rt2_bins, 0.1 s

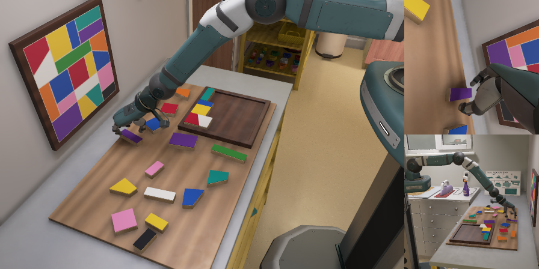R 758 -165 52, 9 -36 -93, 97 23 0, 33, tips 15 14 124, 15 79 125, 7 43 74. Base. Camera 492 621 746, 3 -75 -66, -100 -5 0

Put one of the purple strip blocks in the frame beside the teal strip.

0 128 128 124 128 128 128 168 128 128 128 128 128 128 128 128 128 128 128 128
